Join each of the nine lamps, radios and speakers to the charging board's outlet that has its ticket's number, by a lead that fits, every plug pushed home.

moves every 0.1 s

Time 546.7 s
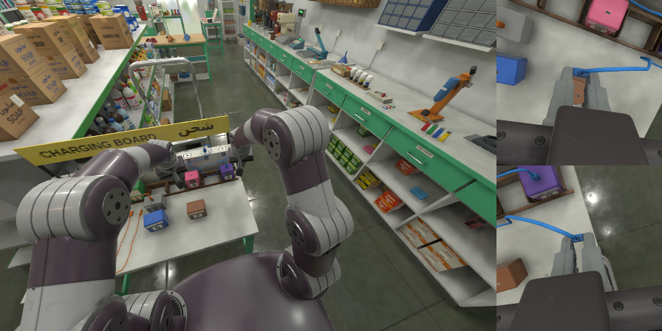C548 R492638376495594535599500514012e520544306 L427638356484593532590500544016e444552276

hold
hold
hold
hold
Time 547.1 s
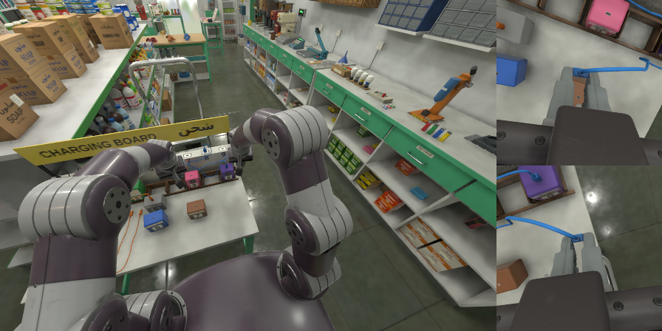C548 R492638376495594534599500514012e520544306 L427638356484594532590500544016e444553276

hold
hold
hold
hold
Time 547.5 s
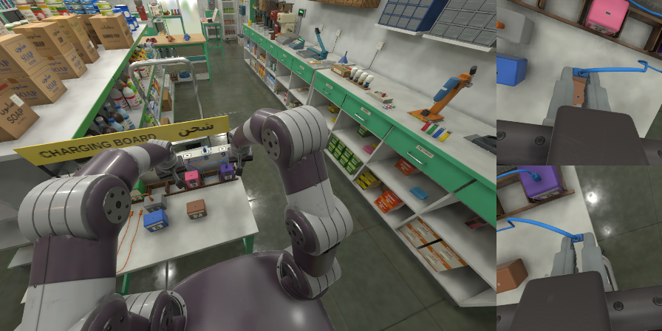C548 R492638376495594534599500514012e520544306 L427638356484594532590500544016e444553276

R491499496501499500500 L487499495500497500500
R478499492502498501500 L471500491501493500500
R458498487504497501500 L451501486501488501500
R441498483505496501500 L435501482501483501500
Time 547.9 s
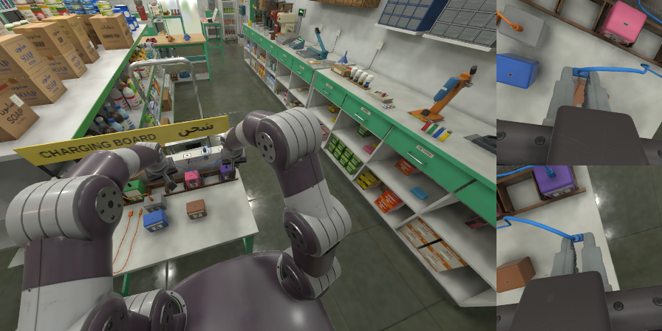C548 R485638374494593536599500516012e516544304 L418638354482593531586499551016e440552275

R431498480506495502500 L428501479501482501500
R427499481506494502500 L432501480501483502500
R423499492506494502500 L450500485501487502500
R423501506506495503500 L470499491500491502500
